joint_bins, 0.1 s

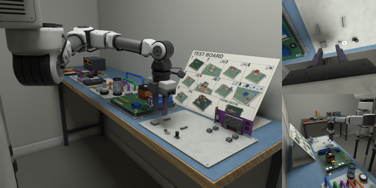R joints -56 100 90 126 83 84 111, 626 -46 68, 1 1 -100, 0 -100 -1, 43. Torso joints 648. Base. Camera 147 -606 353, 55 79 -29, 82 -57 1

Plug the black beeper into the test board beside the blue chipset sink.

141 128 130 126 129 127 117 99 128 128 128 128
